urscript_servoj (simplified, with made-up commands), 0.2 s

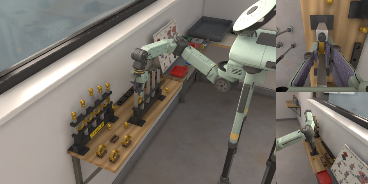R joints 16 112 -80 92 -68 98 -10, 648 288 177, 0 0 -100, 100 0 0, 15. Torso joints 583. Base. Camera 5 1522 1096, 39 -74 -55, -88 -47 0
servoj([0.2750, 1.9474, -1.4014, 1.6144, -1.1820, 1.7088, -0.1669])
rq_move(224)
set_torso([0.583])
set_base([0.000, 0.000, 0.0000])

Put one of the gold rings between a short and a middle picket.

servoj([0.2751, 1.9464, -1.4011, 1.6137, -1.1815, 1.7084, -0.1675])
rq_move(201)
